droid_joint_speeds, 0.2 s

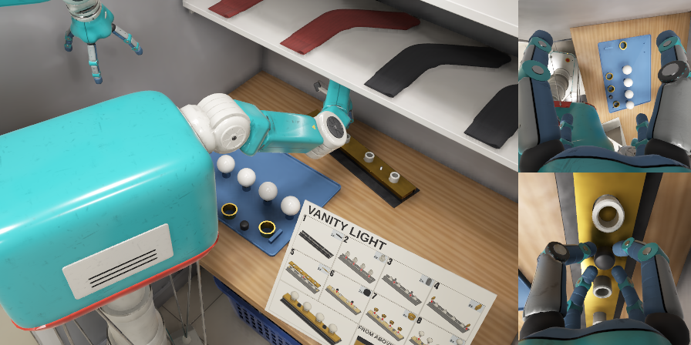R joints -5 56 31 60 48 -92 82, 219 -766 51, -1 -1 -100, -57 -82 2, 29, tips 0 -21 123, 21 0 123, 0 21 123, -21 0 123. L joints 154 22 -92 88 136 -67 -122, 272 -140 510, 32 -19 -93, 78 -50 37, 126, tips 0 73 123, 73 0 123, 0 -73 123, -73 0 123. Torso joints 558. Base. Camera -698 70 1157, 58 -36 -73, -51 -86 2

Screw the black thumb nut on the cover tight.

[0.02, -0.03, 0.01, -0.01, -0.04, 0.00, 0.15, 0.83, 0.000, 0.018, -0.001, -0.023, 0.000, -0.001, 0.000, -0.026, 0.000, 0.027, 0.000, -0.001, 0.00, 0.00, 0.00, 0.00, 0.00, 0.00, 0.00, 0.00, 0.000, 0.000, 0.000, 0.000, 0.000, 0.000, 0.000, 0.000, 0.000, 0.000, 0.000, 0.000, 0.000, 0.000, 0.000, 0.00]
